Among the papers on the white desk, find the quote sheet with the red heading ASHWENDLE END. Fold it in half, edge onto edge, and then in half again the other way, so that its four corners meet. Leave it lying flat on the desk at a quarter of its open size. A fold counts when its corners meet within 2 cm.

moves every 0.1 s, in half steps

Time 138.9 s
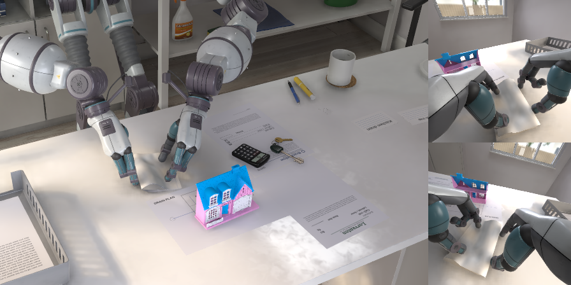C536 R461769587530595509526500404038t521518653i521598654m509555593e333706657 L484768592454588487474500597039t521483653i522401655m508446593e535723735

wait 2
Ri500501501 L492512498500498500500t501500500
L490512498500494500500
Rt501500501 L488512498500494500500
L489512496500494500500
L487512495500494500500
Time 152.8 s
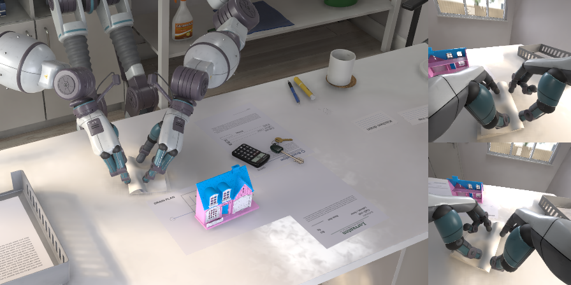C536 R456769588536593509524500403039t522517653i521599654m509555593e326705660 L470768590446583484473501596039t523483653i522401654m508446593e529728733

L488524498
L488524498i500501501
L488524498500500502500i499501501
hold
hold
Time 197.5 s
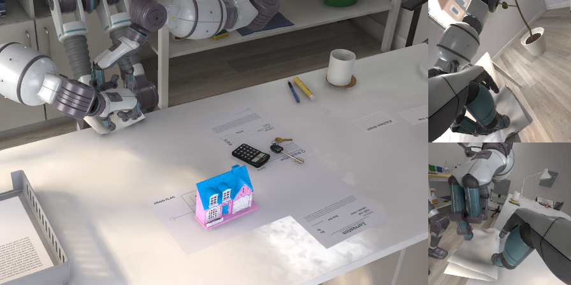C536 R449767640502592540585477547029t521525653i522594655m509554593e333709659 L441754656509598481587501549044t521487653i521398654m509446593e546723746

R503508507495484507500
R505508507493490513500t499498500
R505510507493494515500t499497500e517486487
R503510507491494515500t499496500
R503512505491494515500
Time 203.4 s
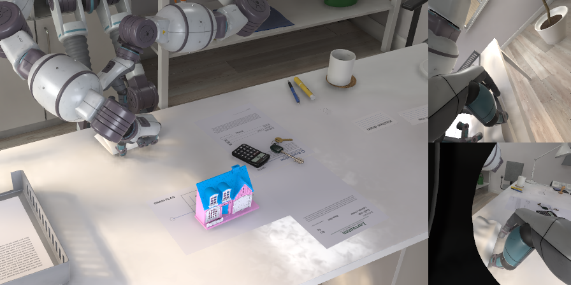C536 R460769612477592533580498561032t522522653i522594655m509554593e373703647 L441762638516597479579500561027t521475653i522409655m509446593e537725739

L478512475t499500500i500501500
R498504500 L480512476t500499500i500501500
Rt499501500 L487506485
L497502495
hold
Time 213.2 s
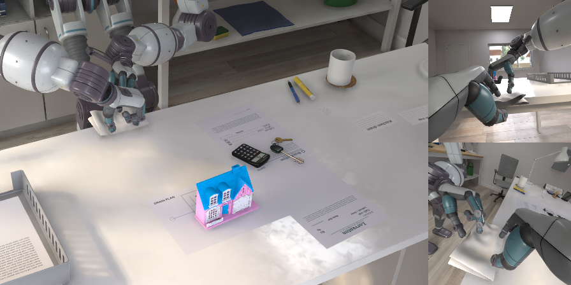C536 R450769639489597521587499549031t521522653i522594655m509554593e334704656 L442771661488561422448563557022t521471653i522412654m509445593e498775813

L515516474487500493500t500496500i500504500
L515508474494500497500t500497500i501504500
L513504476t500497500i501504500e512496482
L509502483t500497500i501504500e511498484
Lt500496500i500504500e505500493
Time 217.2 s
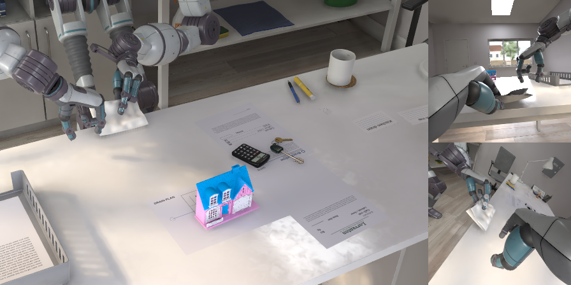C536 R427757609500600499589500546031t521522653i522593655m509554593e318693660 L446764653484567427444555562000t522448653i524428656m509444579e501774804

R467512469482500490500 L509448485530502516500
L509458483533500517500t501487495
L510464482533500519500
L510468480533500519500e500484425
R500500500 L510472480533500517500e503480421
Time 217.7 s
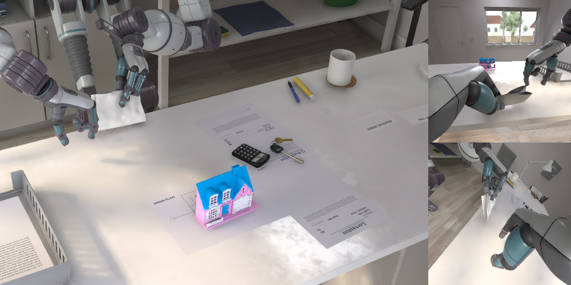C536 R424758606503600494589500546031t521522653i522593655m509554593e313692662 L448754649471581449438524574000t522448653i524429656m509444579e502771786

L512474478533500517500e517472414
L512478478533500517500e531462412
L515480476535500517500e541454412
L516484472535502519500e541450416
L518490469533502519500e539450424
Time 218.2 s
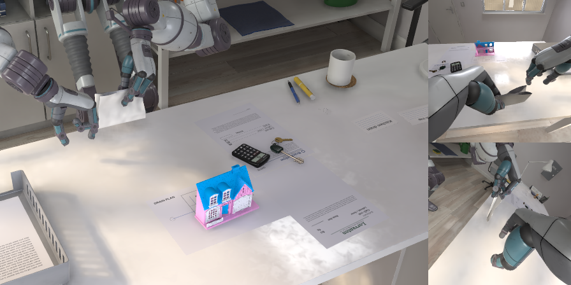C536 R424758606503600494589500546031t521522653i522593655m509554593e314692662 L451750644457587476437490577000t522448653i524429656m509444579e510761764

L521498465533500517500e538448430
L524504462533500517500e535446433
L524508460533500519500e534446439
L522512459533500519500e531446445
L524516458531500516500e526446448
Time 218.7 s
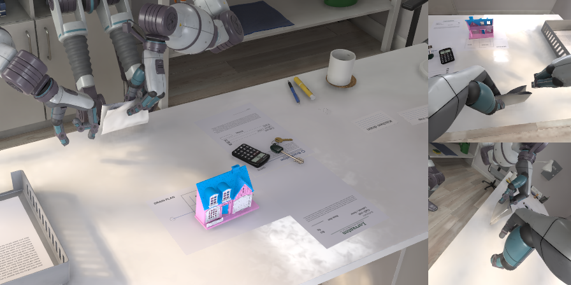C536 R424758606503600494589500546031t521522653i522593655m509554593e313692662 L456752635442582502441457569000t522448653i524429656m509444579e519747747

L525522456530500516500e524446452
L527528456528500516500e521448453
L527532454528500516500e517448454
L525534456524498515500e510452457
L524532460520498512500e497462463
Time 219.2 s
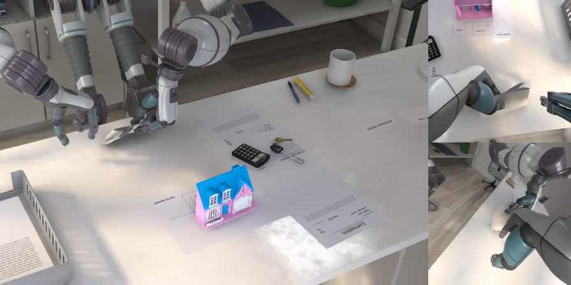C536 R424758606503600494589500546031t521522653i522593655m509554593e313692662 L462759624431569521450433554000t522448653i524429656m509444579e523733734

L521532467515500507500i502513495
L518528471509500506500
L516528472507498503500
L515524474507498503500
L507514483
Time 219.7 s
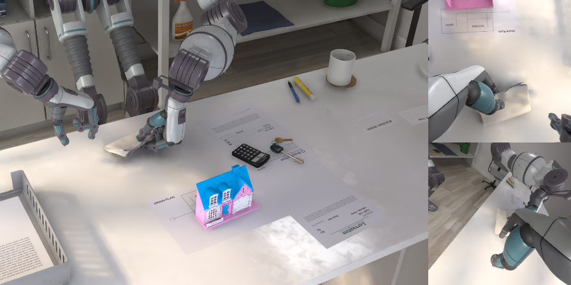C536 R424758606503600494589500546031t521522653i522593655m509554593e314692662 L467766617427563528454425547000t522447653i524428655m509444579e519728727

hold
hold
L500502502
hold
hold
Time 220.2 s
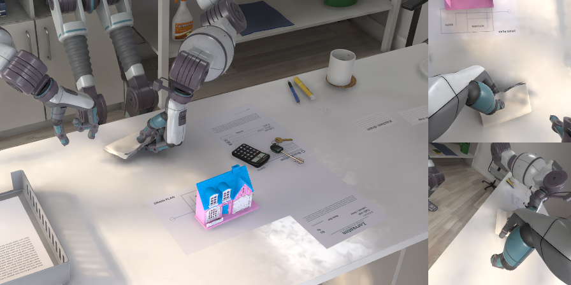C536 R424758606503600494589500546031t521522653i522593655m509554593e314692662 L467766617428563527453426548000t522447653i524428655m509444579e518727727

hold
L500498500t501491497i502511496m500501501
L500496500t500503499i501502498m500502504
L500494500t499515500i499493499m500500508
L500496500t499518501i498490500m500501511
L500496500t499517501i498489501m500500510
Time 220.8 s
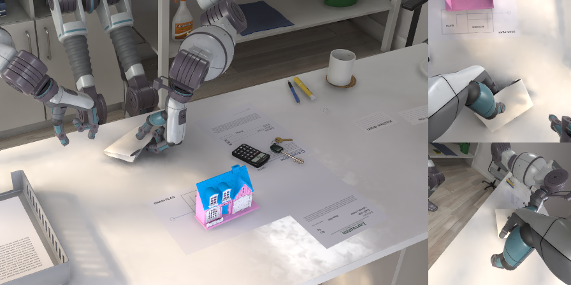C536 R424758606503600494589500546031t521522653i522593655m509554593e314692662 L467765617428563527453426548004t521458653i524423654m509445586e519727726

L500496500t500508500i499495500
L502494498i500499500
L504496499
L513494494
L526494491
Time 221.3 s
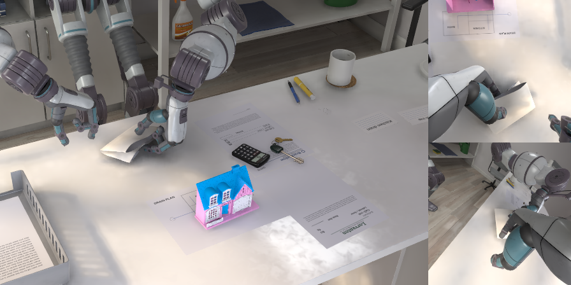C536 R424758606503600494589500546031t521522653i522593655m509554593e314692662 L468764616428563527453426548014t521466653i523418655m509446592e519726726

L533492486
L533492486
L531490486
L527490487498500498500
L519484487487500491500
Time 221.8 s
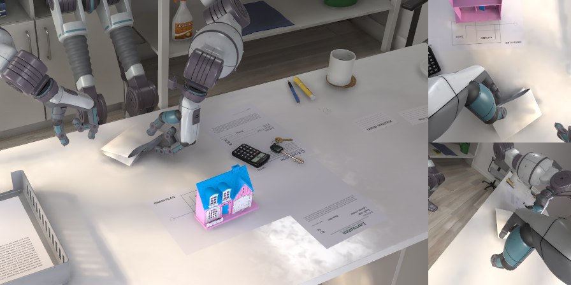C536 R424758606503600494589500546031t521522653i522593655m509554593e313692662 L477762612428564527453426548014t521466653i523418655m509446592e521722724

R502500502500498500500 L509478487474500485500
R507500516494492497500 L502474488467500483500e531512528
R513502529489484494500 L498470487465500483500
R517502540485478491500 L498476489467502483500
R521502547483474491500 L495484493470508486500
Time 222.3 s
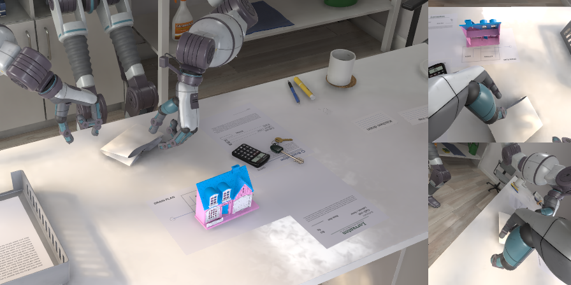C536 R426759611508599487584500555031t521522653i522593655m509554593e312692664 L478755608439579508444450566014t521466653i523418655m509446592e528725730

R525504548485476491500 L497492495477520492500
R530508545487484491500 L499496496484530497500
R533508539491492492500 L501498494487536502500
R535508539493496495500 L499498496487536502500
R535510539495500495500 L501498496487536502500
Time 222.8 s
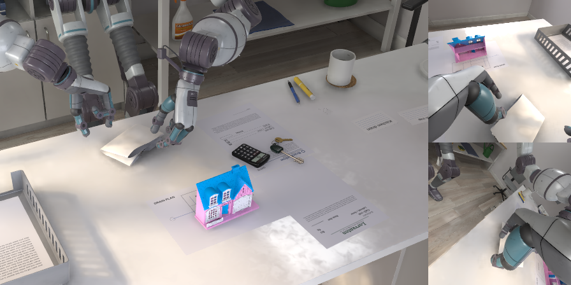C536 R435760623517596478576502565031t521522653i522593655m509554593e310695665 L478754607445583510463464585014t521466653i523418655m509446592e530725733

R536510537495500495500e502504500 L498498498488536500500
R536510537495500493500 L498498498488536500500
R534508535495500493500 L498500498487536502500
R522506523 L498500498487536502500e502488490
R509502508498500500500 L499500496488536500500
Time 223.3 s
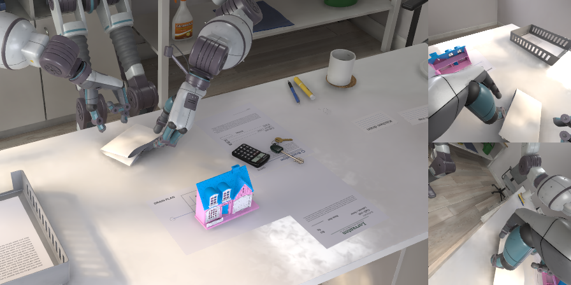C536 R444762631521594474576501565031t521522653i522593655m509554593e311697666 L478754607450584519494475597014t521466653i523418655m509446592e531723731

L499500496488536500500
L498500498488538500500
L498500498488538500500
L498500498488536500500
L498500500490536500500
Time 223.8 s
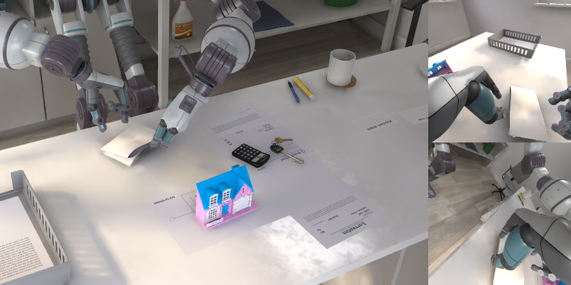C536 R444762632521594473576502565031t521522653i522593655m509554593e311697666 L478754606459587525528485595014t521466653i523418655m509446592e528720727

L498498500490536500500
L498500498488536500500
L498500498488536500500
L498500500488536500500
L498500500488538500500
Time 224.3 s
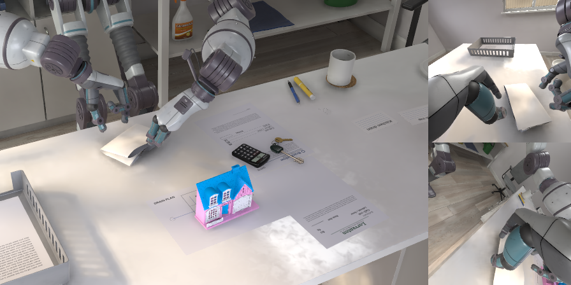C536 R444762631521594473576502565031t521522653i522593655m509554593e311697666 L478754606468591528558495581014t521466653i523418655m509446592e524716721

L496500499488538500500
L498500500490534500500
L498500500494520499500
L500498498498508500500
hold
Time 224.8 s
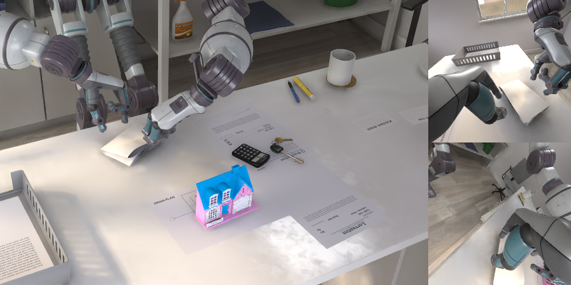C536 R444762631521594474576502565031t521522653i522593655m509554593e311697666 L477754606475593528576501565014t521466653i523418655m509446592e519711716

L500500500
Rt500498500i500502500 L498502502500498500500t500502500i500498500
R499500496500494498500t500495500i500506500 L482504511502492500500t500505500i499495500
R499500494500488498500t500492500i500509500 L466506520504484503500t500509500i499491500e519534530
R501500494502488498500t500493500i500507500 L457506524503482505500t500511500i498489500e522540535
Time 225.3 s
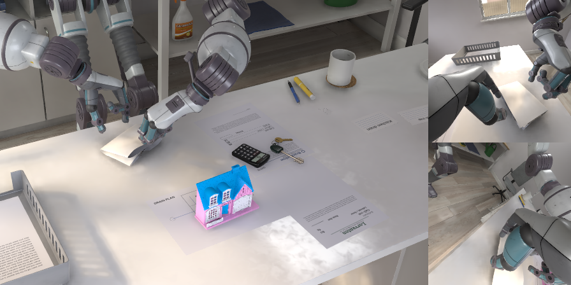C536 R444762631523594475573501568038t521518653i522599655m509554593e312697665 L473755608473592528572500570020t521470653i522414655m509446592e521715719

R502502492502488498500 L459506525503482505500t500511500i499489500
R500502492502486498500 L457506524503482505500t500511500i499489500
R500502492500486500500 L457508522503482505500t500511500i500490499
R502502492500488500500 L464514519505486505500i500493500
R502500492502488498500 L477520514505490505500
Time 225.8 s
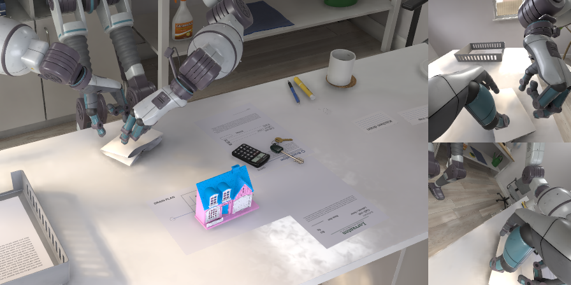C536 R444763629527594479564499577044t521514653i522602655m509554593e315699664 L462757614465590526560500580044t521486653i521398654m509446592e523725727

R500500492502488498500 L486528508503496507500
R500502492500488500500 L493532505503498507500
R501502494500492500500 L495528503
L500524502
L500520500
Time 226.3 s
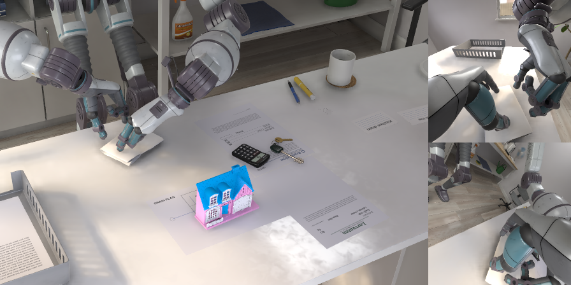C536 R444763628529594482558498582044t521514653i522602655m509554593e318700663 L460764615461588527558501582046t521488653i521396655m509446592e521729730

L500518500
L500512500
hold
hold
hold
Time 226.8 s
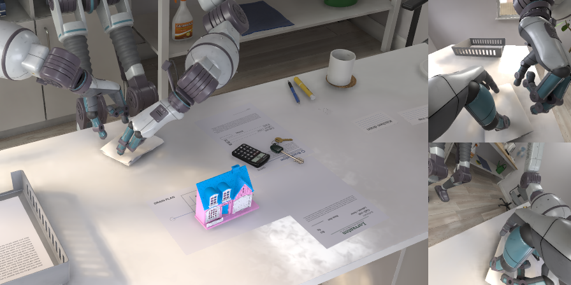C536 R444763628529594482558498582044t521514653i522602655m509554593e318700663 L460767615461588527558501582047t521488653i521396655m509446592e520730730

R507504495500502500500
R512510490500506500500
R512514490
R507514493e509500496
R504514499
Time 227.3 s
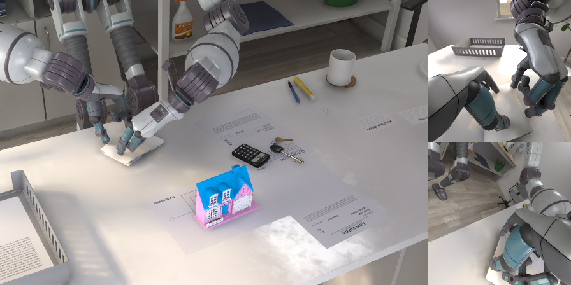C536 R447766626528594481560498580044t521514653i522602655m509554593e320701662 L460767615461588527558501582047t521488653i521396655m509446592e520730730

R500512500
R497514504
R495512503 L500500500498500502500
R495512503 L500502500
R495510503 L500504500
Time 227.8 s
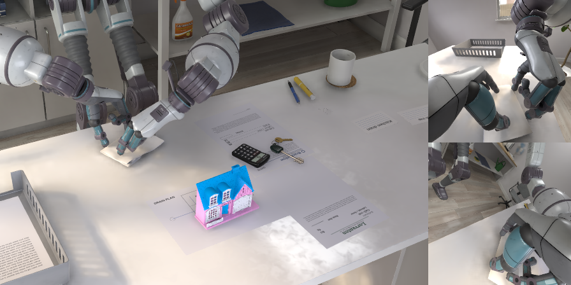C536 R446769626528594481560498580044t521514653i522602655m509554593e319702663 L460767615461588526558502582047t521488653i521396655m509446592e520730730

R497506504 L498506500
L498508502
L498510502
R500504500t502500500 L498512502
L495514503
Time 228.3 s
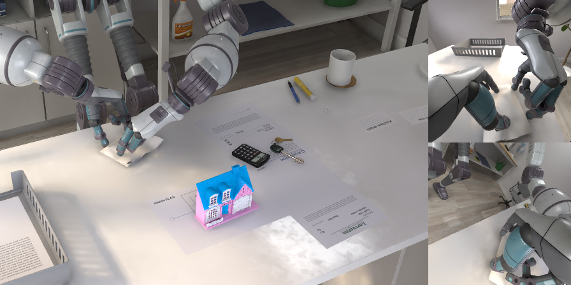C536 R446769627528594481560498580044t520514653i522602655m509554593e319702663 L459768615461588526558502581047t522488653i521396655m509446592e520731730

Rt503500501 L495516505t500500501
L493516505
L493516507
Rt504500500 L491516506t499500500i500499499
L491516506
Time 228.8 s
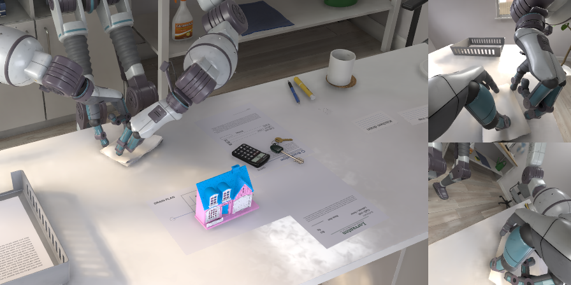C536 R446769627528594481560499580044t520513653i522602655m509554593e319702663 L459768616462588527558501581047t522488654i521396654m509446592e520731730

hold
Lt498499500
Rt504501500i499500500
hold
Li500500501
Rt504501500 L495516503t497499500
L495516505
Ri500499500 L493518505
L491518506
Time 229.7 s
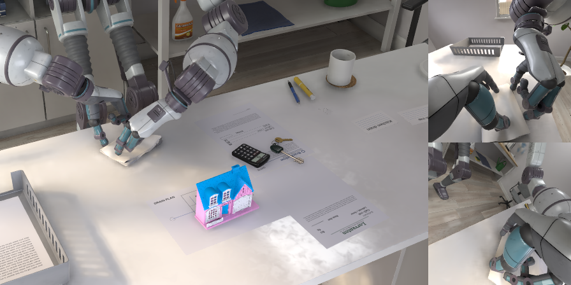C536 R445769627528594481560499580044t522514653i521603655m509554593e319702663 L458768616462588527558500581047t521488653i521396655m509446592e520731731

L491518506t498499500
L490520508
L488520508
L488520508t501499501
L488520508
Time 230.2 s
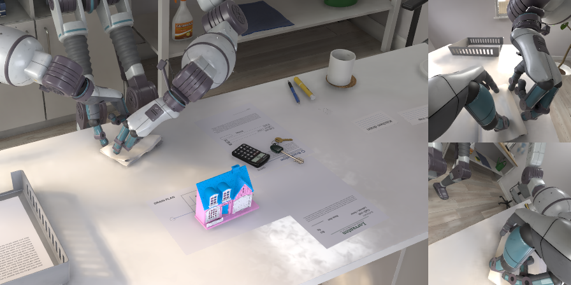C536 R445769627528594481560499580044t522514653i521602655m509554593e319702663 L457768617462589527558500581047t520488653i521396655m509446592e520731731

Rt503501501 L488520508t502498501
L490520508
Rt502501501 Lt501497500i501502500
Rt501501500 Lt500494500i501506500m500500497
Ri500499500 Lt500490499i501510499m500501496
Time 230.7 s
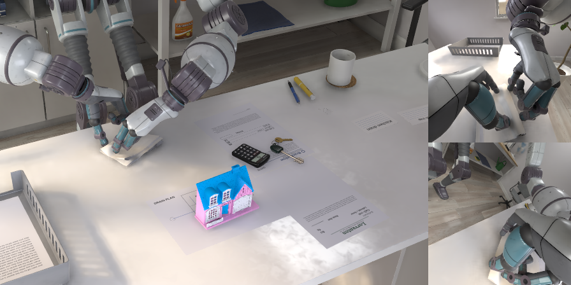C536 R445769627528594481560499580044t523514654i521602655m509554593e319702663 L456768618462589527558500581045t522488654i522399655m509445591e520732732

hold
L493518503t499492500i500505500m500500496
Rt501500500 Lt499493500m500500496
Lm500500496
Rt500500499 Lt498494500i500502500m500500497
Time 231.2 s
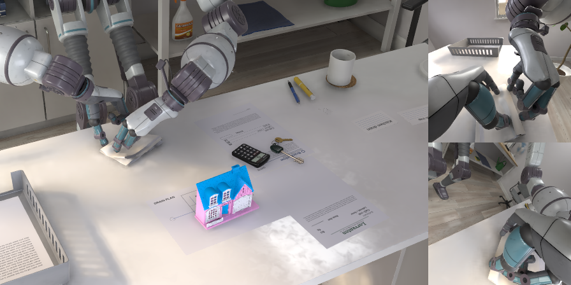C536 R445769627528594481560499580044t522514653i521602655m509554593e319702663 L456768618462588527558501581041t523486653i521402655m509446585e520732732

L496516501t498495500i500501500m500499499
L498510500t498499500i500497500m500500503
Rt500501500 L500506498t498504500i500492500m500500507
L505500497t498505500i500491500m500500508
L507494493t498506500i500491500
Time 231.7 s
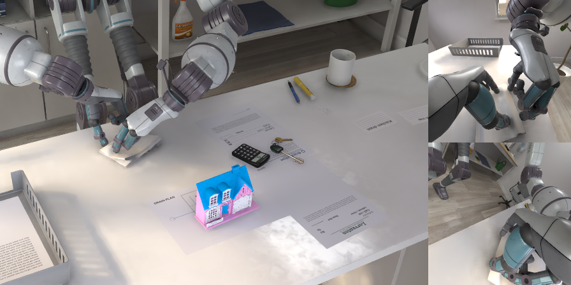C536 R445769627528594481560498580043t522514653i521601655m509554593e319702663 L456768618461588526558501581044t522486653i522398655m509446591e520732732

L510488492t498507500i500492500
R498502502t500500501i500501500 L512480490500500500500t499508500i499491500
R495498503 L516472489t499509499i499490499
R491490506 L521468488t499510499i499489499
R486480511 L529470489500500498500t499511499i499489499
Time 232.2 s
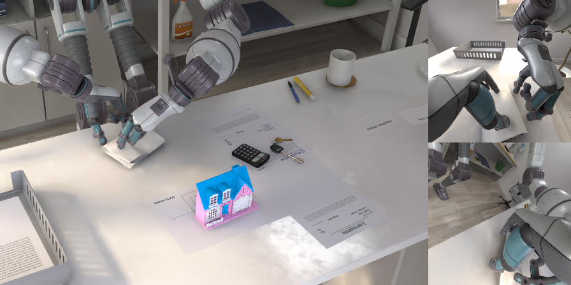C536 R444768628528594481560498580044t522514653i521602655m509554593e318702663 L461761615461588526558501581044t521486653i522397655m509446593e521729730

R483472513 L540476495499500496500t499512499i499488499
R483470513 L553486502497500493500t499513499i499487499e533484506
R488478512 L560494505495500493500e536488513
R495490505 L562494506495500493500t500514500i499486499e534488515
L562492506495500495500t500515500i499485499
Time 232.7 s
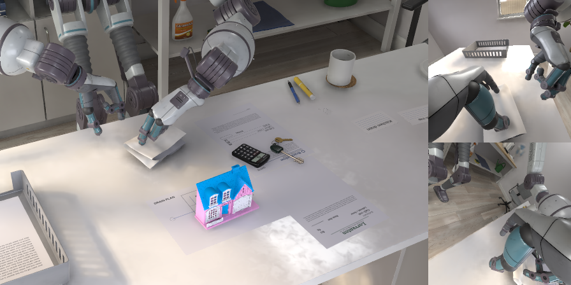C536 R441762630528594481560498580044t522514653i521602655m509554593e313698665 L476758616467591523558501582045t521487653i522397655m509446593e529725732

L562494506495502493500t500516499
L548496505t500517499i498484498
R500500500 L522498502498500498500i498483498
Lt500518499i499482498
Lt500518498i499481498
Lt500519498i499480498
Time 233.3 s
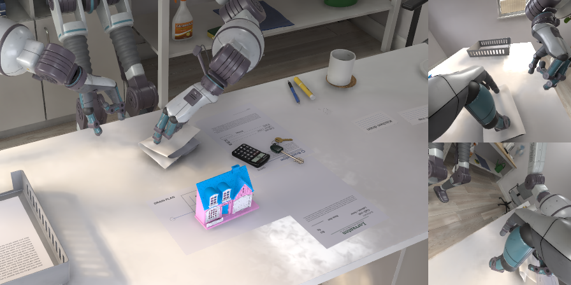C536 R441762630528594481560498580044t522514653i521602655m509554593e313698665 L484757616469593521558501581046t522488653i522397655m509446593e533724734

L500500500i499479497
Lt500520498i499478497
hold
L487504502502500500500i498477497
L473508505502500502500t499520497
L462512507501500504500i498476497
L462514507t501520497i498476496
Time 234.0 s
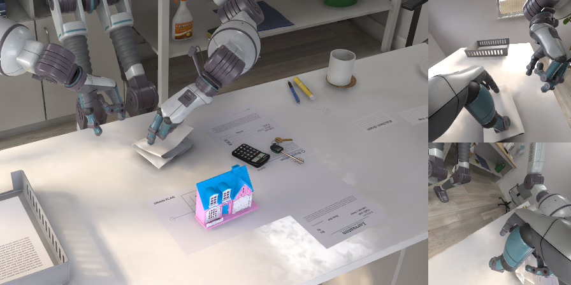C536 R441762630528594481560498580044t522514653i521602655m509554593e313698665 L479758617468592522558501581047t522488652i522395655m509446593e532726734

L465514503504500503500t500514500i499492499
L471516503504500503500t500505502i500504500m500500498
L475518501501500504500t499498502i501510500m500501496
L479520502501500504500t500496500i501509500
L481520502t500501499i500494500m500500499
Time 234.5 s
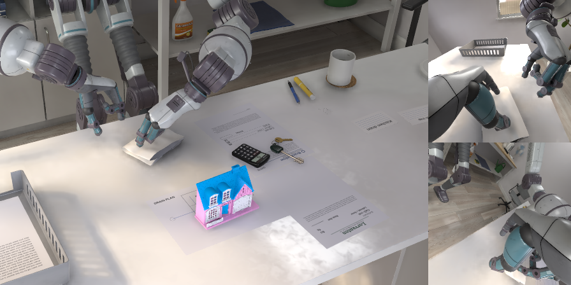C536 R441762630528594481560498580044t522514653i521602655m509554593e313698665 L471763618465591524558501581041t522487654i522404655m509446589e528729734

L481520502502500502500t499504499i499489500m500499504
L487514502t499505500
hold
Lt500501500
hold
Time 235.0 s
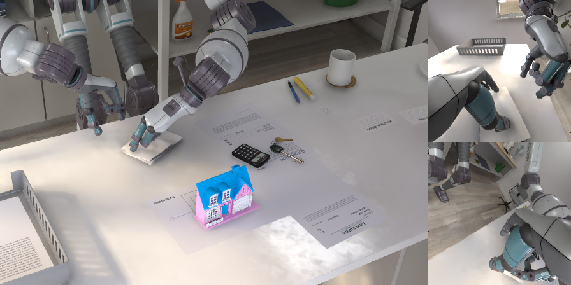C536 R441762630528594481560498580044t522514653i521602655m509554593e313698665 L468765618464590525558501581051t521491653i521393655m509445593e526730734

L498500500t500501500
Lt500504500i500496500
Lt500508500i500492500
Lt500510500i500490500
hold
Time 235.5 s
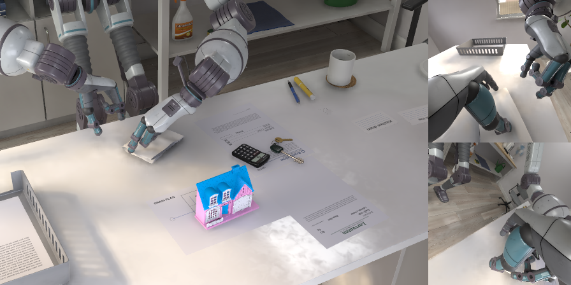C536 R441762630528594481560498580044t522514653i521602655m509554593e313698665 L468765618464590525558501581064t521499653i521384655m509445593e526730734

Li500496500
hold
hold
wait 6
L502492500
L502482498
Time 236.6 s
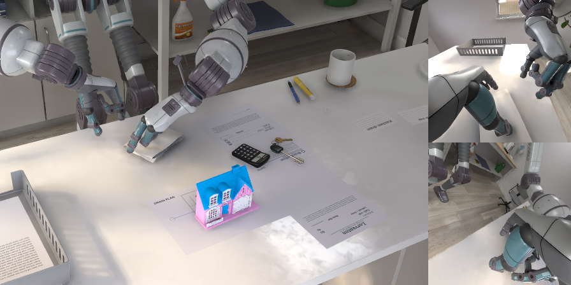C536 R441762630528594481560498580044t522514653i521602655m509554593e313698665 L468764618464590525558501581068t521502653i521382655m509445593e526730734

L502476498
L500480498
L502488498
hold
L500498500
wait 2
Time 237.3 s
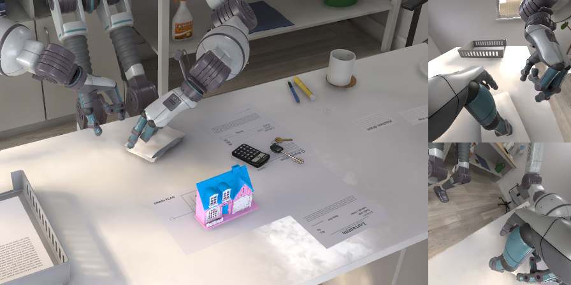C536 R441762630528594481560498580044t522514653i521602655m509554593e313698665 L469761618464590525558501581068t521502653i521382655m509445593e527729733

hold
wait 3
R501494476505500505500 L514484503498498500500t500497500i500503500
R500486449508500512500 L528470503t500493500i500506500
R502484437510500514500t499499500e547494468 L538470503494498501500t500490500i500509500e530490514
R504486440510500512500e549492469 L542480504489496502500t500489500i500510500
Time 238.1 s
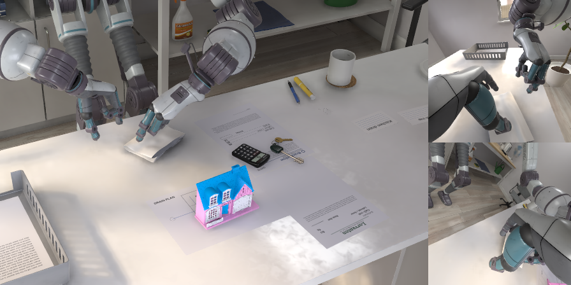C536 R441760620521597487560497580044t522514654i521602655m509554593e320698661 L475756618464591521557504582056t521494653i521389655m509445593e531727735

R504486440510500512500 L551490508483494503500t500499500i501500500
R509488443510502514500 L561498510478492506500t501492500i501508500m500500498
R522492441509508516500 L563506510476492508500t500501500i500501500m500501500
R534498441511512518500 L563508510475492505500t500497500i500504500
R540500441511514516500 L565508511475492505500t500496500i500504500
